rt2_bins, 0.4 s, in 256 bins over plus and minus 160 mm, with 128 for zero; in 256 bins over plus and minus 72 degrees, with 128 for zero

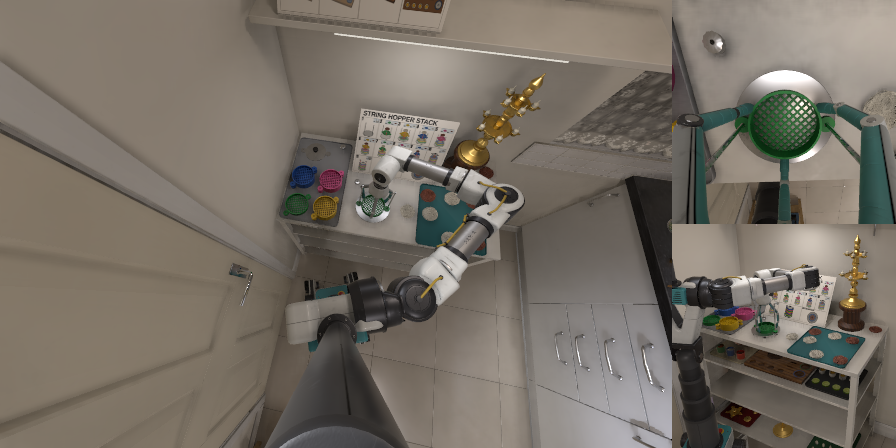R 456 -262 35, 0 0 -100, -79 -61 0, 106, tips 0 -57 199, 51 31 200, -52 31 200. Base. Camera 50 -18 1014, 33 -5 -94, -17 -99 0

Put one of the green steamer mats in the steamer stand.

0 128 128 128 128 128 128 80 128 119 128 136 133 128 120 133 128 128 128 128
